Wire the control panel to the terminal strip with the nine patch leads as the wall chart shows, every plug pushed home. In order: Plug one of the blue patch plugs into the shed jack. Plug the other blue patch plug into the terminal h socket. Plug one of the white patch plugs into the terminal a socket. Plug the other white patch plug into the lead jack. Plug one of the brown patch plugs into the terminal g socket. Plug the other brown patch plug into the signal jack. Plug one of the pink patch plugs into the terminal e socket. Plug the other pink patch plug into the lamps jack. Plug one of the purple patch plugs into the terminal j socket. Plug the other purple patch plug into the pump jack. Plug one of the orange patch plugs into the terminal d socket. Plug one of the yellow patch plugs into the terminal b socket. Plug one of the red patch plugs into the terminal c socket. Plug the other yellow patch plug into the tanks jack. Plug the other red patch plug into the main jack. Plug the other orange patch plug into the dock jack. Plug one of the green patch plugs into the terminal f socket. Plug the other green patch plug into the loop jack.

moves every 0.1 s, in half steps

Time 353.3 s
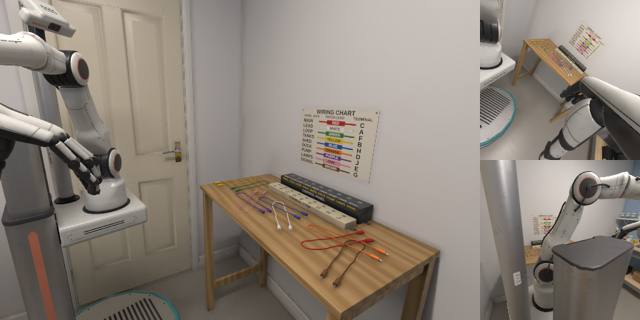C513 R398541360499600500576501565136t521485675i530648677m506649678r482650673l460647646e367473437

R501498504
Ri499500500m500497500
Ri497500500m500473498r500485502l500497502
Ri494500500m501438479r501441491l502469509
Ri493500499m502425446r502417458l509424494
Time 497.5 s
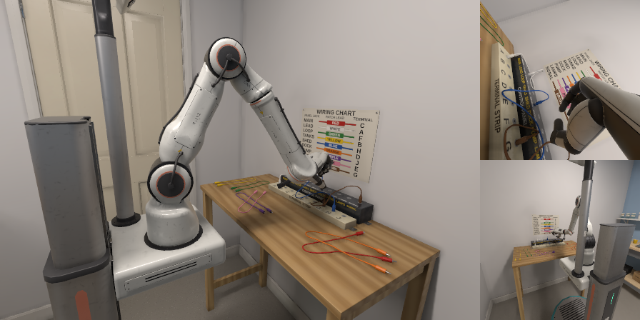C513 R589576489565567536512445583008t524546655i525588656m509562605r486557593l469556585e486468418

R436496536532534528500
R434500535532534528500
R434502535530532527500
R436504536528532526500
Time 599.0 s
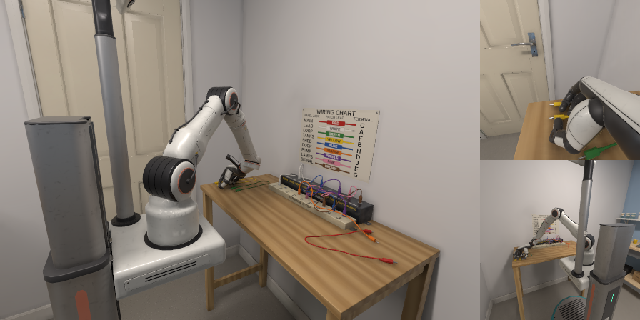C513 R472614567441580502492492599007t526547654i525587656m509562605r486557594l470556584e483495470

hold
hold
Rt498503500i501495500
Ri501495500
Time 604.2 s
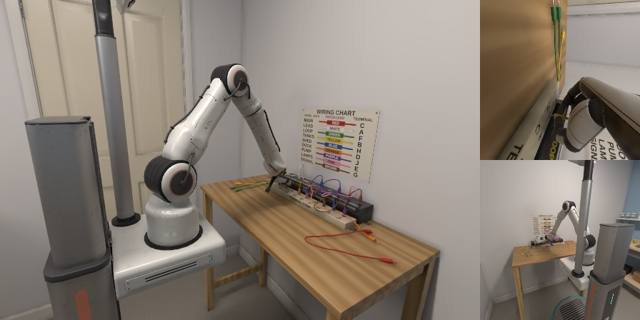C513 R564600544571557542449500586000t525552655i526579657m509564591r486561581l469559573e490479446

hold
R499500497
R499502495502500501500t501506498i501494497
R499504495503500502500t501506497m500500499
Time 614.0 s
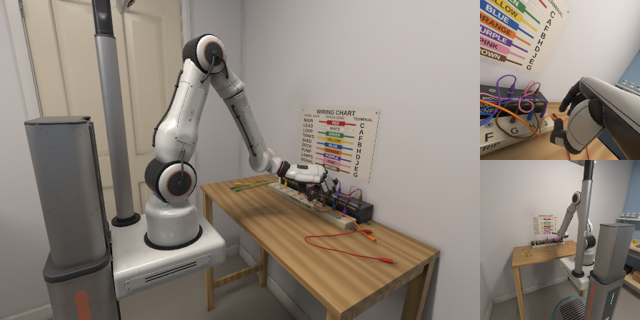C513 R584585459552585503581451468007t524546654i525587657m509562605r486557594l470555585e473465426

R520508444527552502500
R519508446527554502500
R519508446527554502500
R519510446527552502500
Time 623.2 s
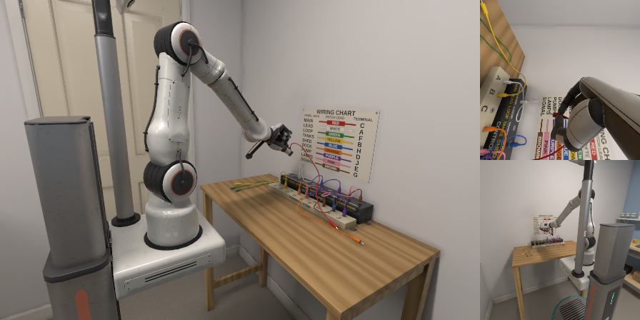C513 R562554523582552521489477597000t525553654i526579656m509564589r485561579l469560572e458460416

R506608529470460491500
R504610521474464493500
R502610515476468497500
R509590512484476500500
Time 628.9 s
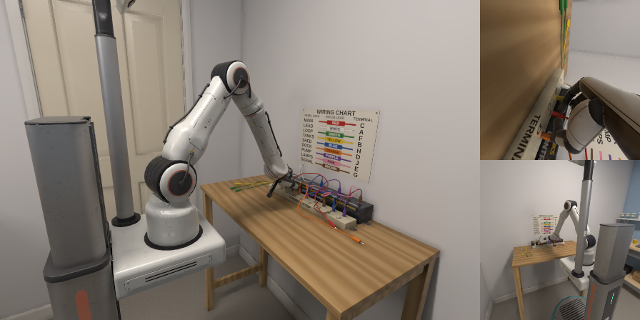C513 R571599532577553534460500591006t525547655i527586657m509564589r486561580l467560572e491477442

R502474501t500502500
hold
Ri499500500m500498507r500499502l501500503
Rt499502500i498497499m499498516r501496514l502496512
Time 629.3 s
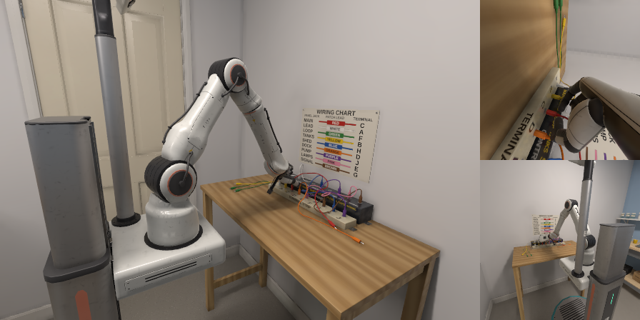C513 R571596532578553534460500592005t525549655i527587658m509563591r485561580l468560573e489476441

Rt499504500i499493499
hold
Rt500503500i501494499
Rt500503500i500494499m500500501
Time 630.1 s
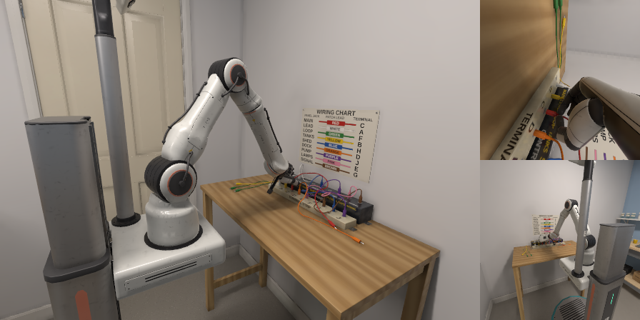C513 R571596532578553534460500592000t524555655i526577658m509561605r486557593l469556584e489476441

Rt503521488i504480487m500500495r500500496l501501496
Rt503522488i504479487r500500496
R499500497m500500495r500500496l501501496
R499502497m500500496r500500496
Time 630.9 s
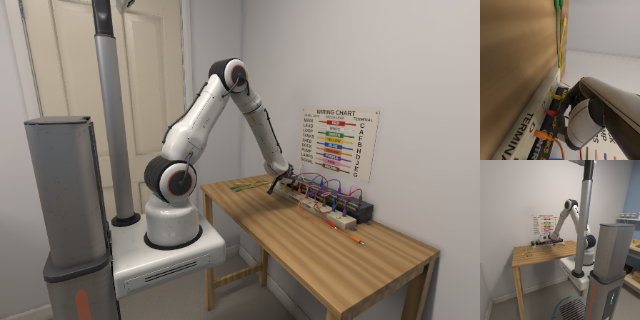C513 R571597533578553534460500592000t523557654i527576656m509562594r486558583l470558575e490477441

R495520492m500501496l500501497
R499520495
R504516498m500502498r500502498
R504518498
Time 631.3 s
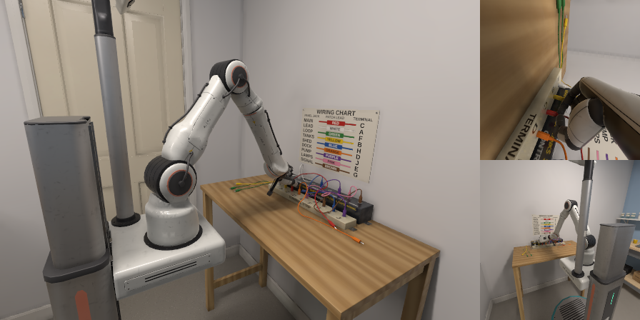C513 R571598533578553534460500592000t523557654i527576656m509563589r486559580l469559573e490477442

hold
R500518496
R499518495
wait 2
R500508496t505518490i504482489m500500501r500501501l500500501
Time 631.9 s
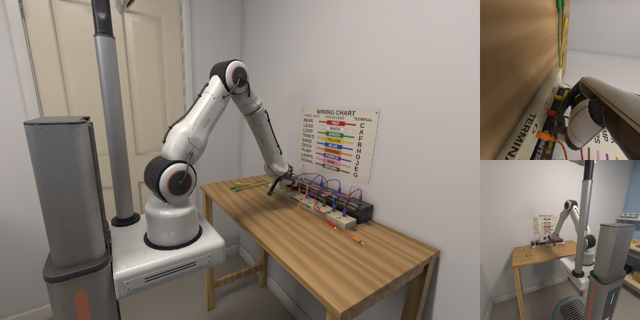C513 R571598533578553534460500592000t523557654i527576656m509564589r486560580l469559572e490477442

R499500497500500500500t503510495i502491495m500500503r500499505l501497503
R499498497t502496500i499505500m500498509r500497512l501499506
Rt502492501i499509501m500498514r500499508l501498506
Rt501491501i498510501r500499503l500499505
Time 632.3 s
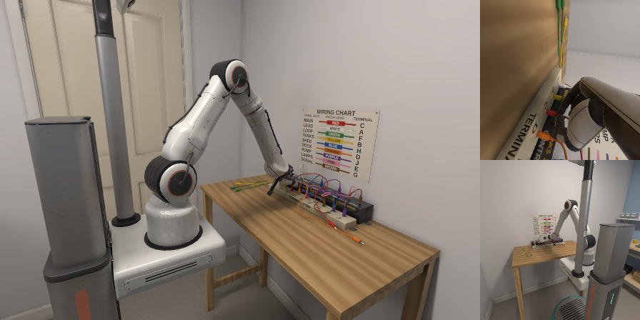C513 R571598532577553534460500592000t524553654i526580656m509562598r486558590l470557578e490477441

Rt500494501m499500507r500500503
Ri500502500r500499504l500500502
Rr500500503l501500502
R498496496r500500502l501500502
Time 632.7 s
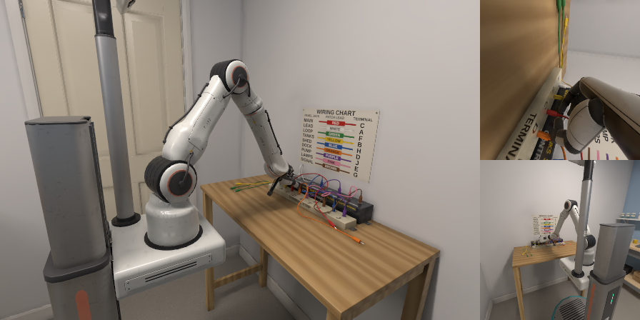C513 R571598532578553534460500592004t525548655i526585657m509561605r486557593l469556582e490477442

R492496493l501500502
R485492491i499500500l500500502
R479488488t500498500i499502500
R473482486
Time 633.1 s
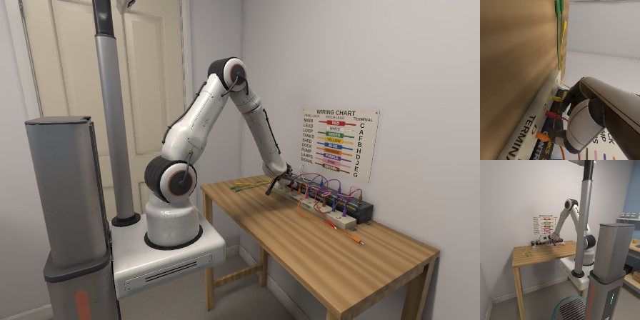C513 R569597531578553534460500592005t524547655i525586657m508561605r486557594l469556584e488475440

R465472488502500501500t500499500i500501500
R453464504507498511500
R444460523515494525500
R446462535518494536500
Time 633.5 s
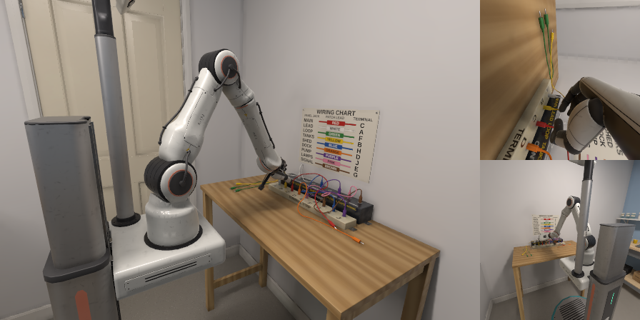C513 R559590533572557539458491590007t524546655i525587657m508562605r486557594l469556584e482471436

R451470538517496541500
R457476540517496545500
R460478539515494549500
R465484535511494548500
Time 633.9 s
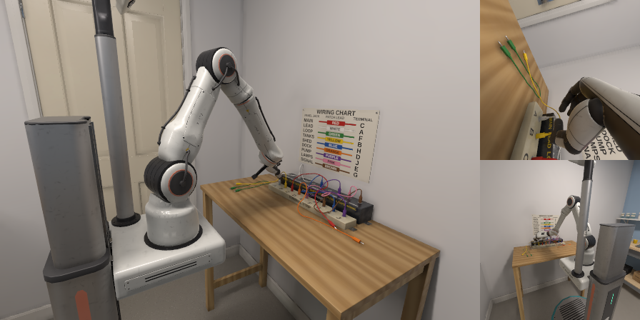C513 R548585542550572548463468587007t524546655i525587657m508562605r486557594l469556584e481470436

R465488535506494548500
R466492533502494548500
R468494534499494548500
R469500533496496549500
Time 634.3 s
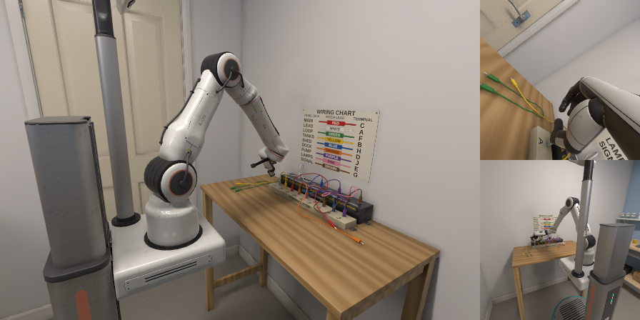C513 R539585550520584550474455586007t524546655i525587657m508562605r486557594l469556584e485473439

R468504534492496549500
R466506533488496547500
R466510533485496545500
R464514532481498543500
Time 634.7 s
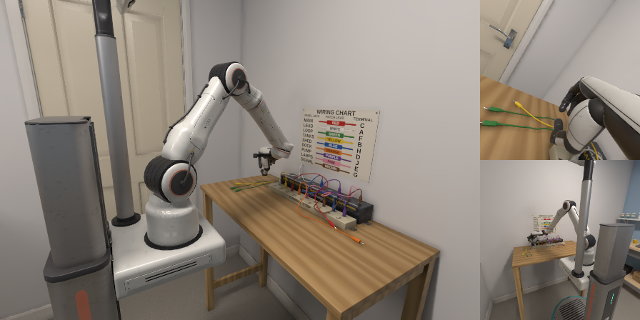C513 R530587557488590542487457589007t524546655i525587657m508562605r486557594l469556584e490479446

R466516533478500540500
R466518533476500539500
R462522536473502537500
R460530536468504534500
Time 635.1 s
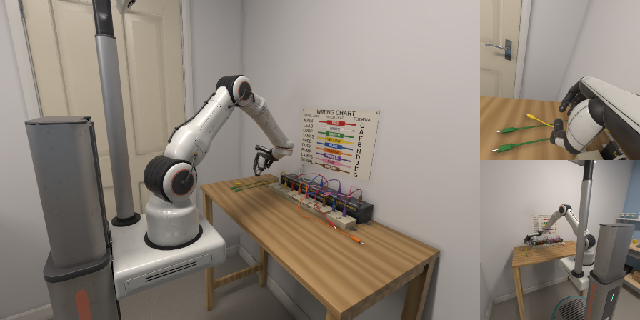C513 R521592564461589524498473596007t524546655i525587657m508562605r486557594l469556584e494488455

R456534539468504530500
R455546536468504525500
R455554529472504520500
R465552516484502511500
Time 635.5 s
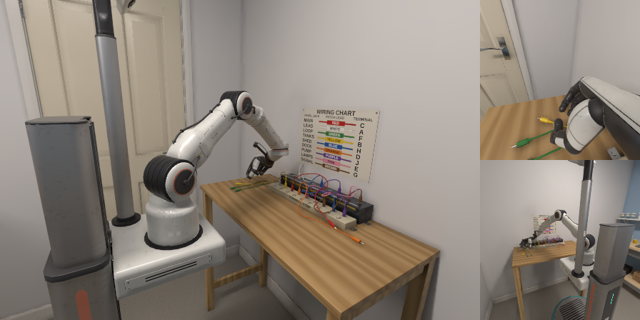C513 R511602571443582503503499600007t524546655i525587657m508562605r486557594l469556584e496500466

R479540504496502502500
R489520498
hold
hold
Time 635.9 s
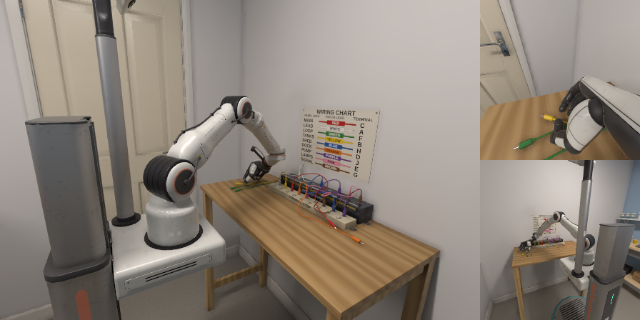C513 R508608572442582502504501600007t524546655i525587657m508562605r486557594l469556584e495502468

hold
hold
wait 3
R502498497
hold
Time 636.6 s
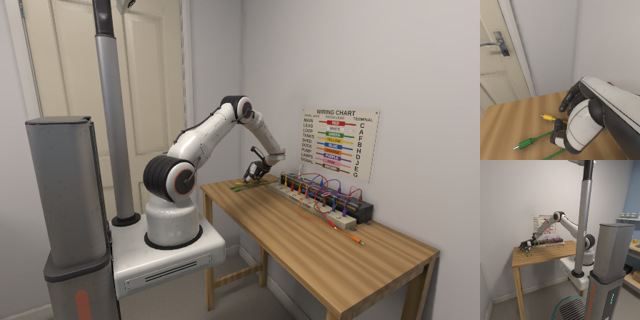C513 R508608572443582502504500600007t524546655i525587657m508562605r486557594l469556584e495502468

hold
hold
R479502499501502498500
R462510501
R460514501
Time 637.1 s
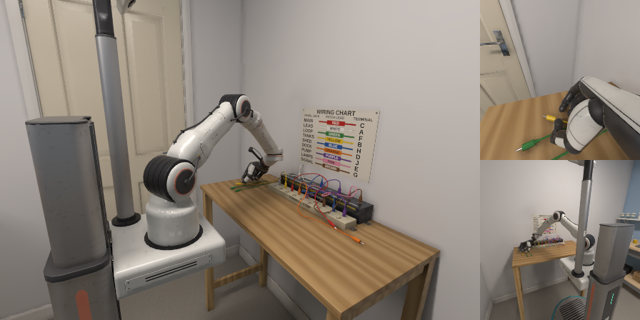C513 R504609572443582503505500600007t524546655i525587657m508562605r486557594l469556584e494501468

R467518501
R479520499
R489520498
R497514498
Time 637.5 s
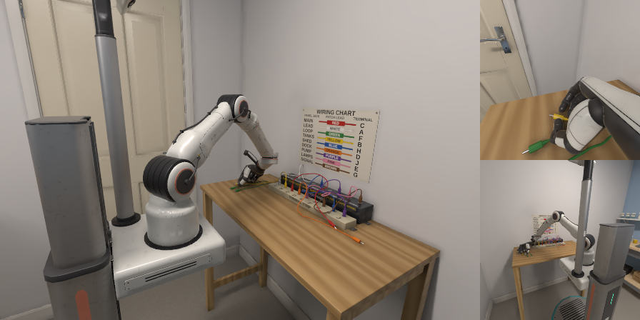C513 R500614573443582503505500600007t524546655i525587657m508562605r486557594l469556584e492501470

R499510497l501499500
R498508496
hold
Rt499505500i500495500
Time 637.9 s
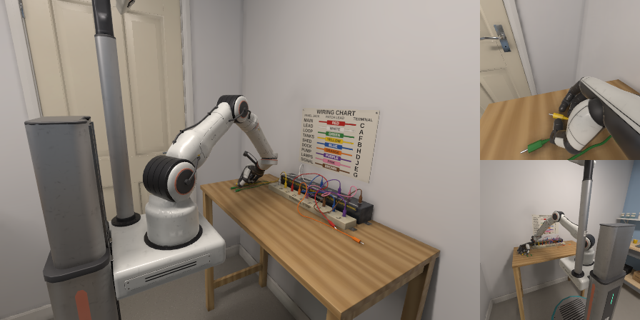C513 R500614573444583503505499600007t525546655i525587657m508562605r486557594l470555584e492502470

hold
Ri500495500
Rt499503500i500495500
Ri500495500
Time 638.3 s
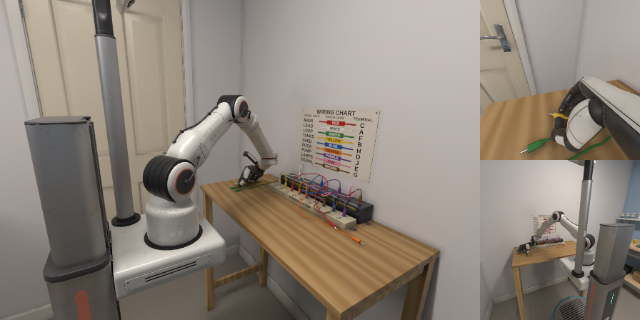C513 R500614573444583503505499600000t525550654i525582657m509561605r486557594l470555584e492502470

Rt499503500i501495500
Rt499500500i500498499
Rt500504498i501495497m500501497r500500497l500501498
Rt500508497i501492496m500500495r500500496l500500496
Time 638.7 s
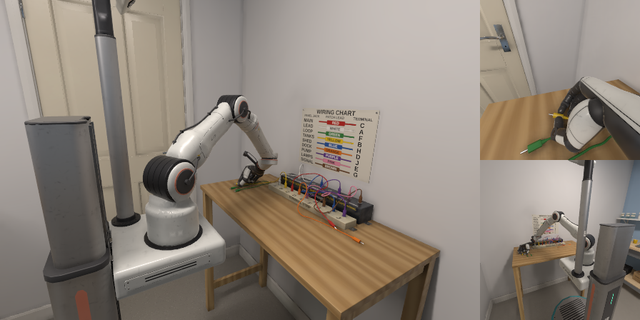C513 R500614573444583503505499600000t525551654i526580657m509561604r486557593l470555584e492502470

Rt500508497i501491496r500500496l501501496
Rm500500495r500500496l501501496
Rt500508497m500500496r500500496l501501496
Rm500500496r499500496
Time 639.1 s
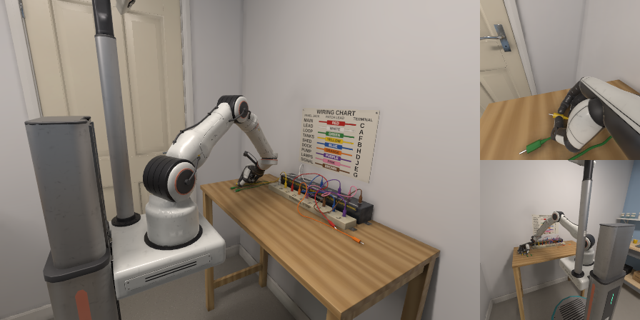C513 R500614573444583503504500600000t525551654i526578656m509562597r486557588l471557578e492502470

Rm500500496r499501496l500501497
Rm500500496r500501496l500501497
R496494495m500500496r500501496l500501497
R498476496m500501496r500501496l500501497
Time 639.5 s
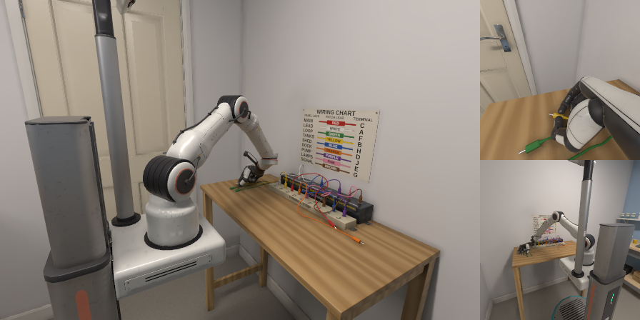C513 R500614573444583503505500600000t525552654i526578656m509562592r486558583l470558574e492502470

R504450489503502499500
R514430476508502495500m500502498r499502498l500501499
R529424452513502489500t500507497i501493497
R544432426516504484500t501508497r499502499
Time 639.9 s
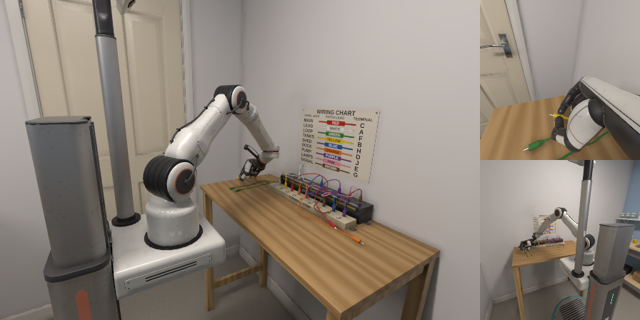C513 R503602568448585508506494600000t524552654i526578657m509564589r486559580l469559572e490491462

R552442410518504478500i502492496r500502499
R554448402519504472500
R556452403519502465500t501508496
R560456408518502459500
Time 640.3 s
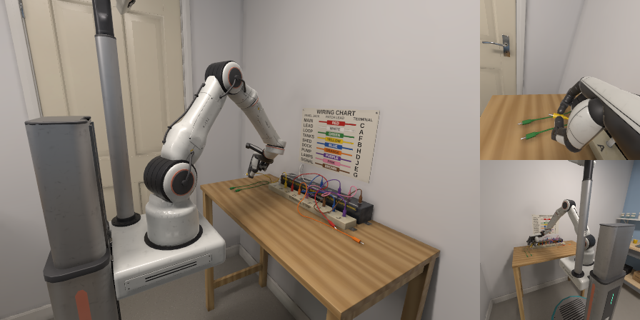C513 R516591549467591524507477597000t524552655i527578657m509564589r486561579l469560572e485475444

R561458418515500455500
R565458427513500452500
R570458437510500448500
R574458447508500444500
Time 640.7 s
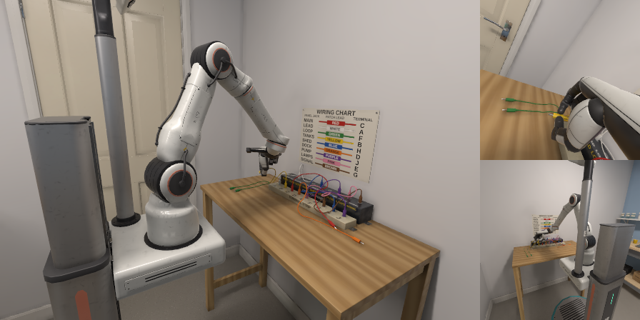C513 R532582534501594535498465594000t524552655i527578657m509564589r486561579l469560572e477467430

R579458459505500445500
R581458470502498443500
R587458480499498443500
R594458487497498442500
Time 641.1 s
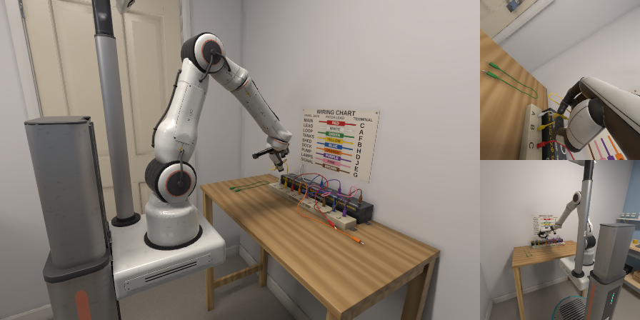C513 R552572527539584538482467592000t524552655i527578657m509564589r486561579l469560572e472464424

R596460492494500445500
R601460495491500445500
R602468501489500449500
R602488505487502455500
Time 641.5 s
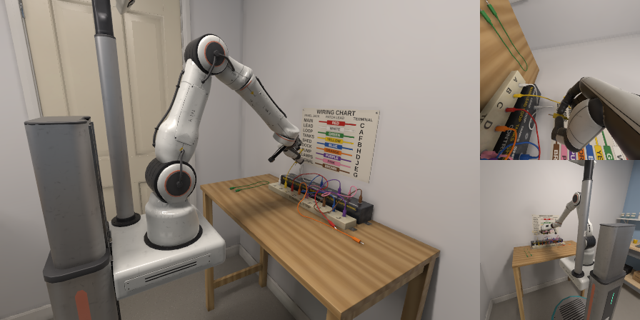C513 R575563526568565534470482594000t524552655i527578657m509564589r486561579l469560572e476465425

R589524511487500467500
R570564516484498476500
R552582518488498486500
R541572520493498491500
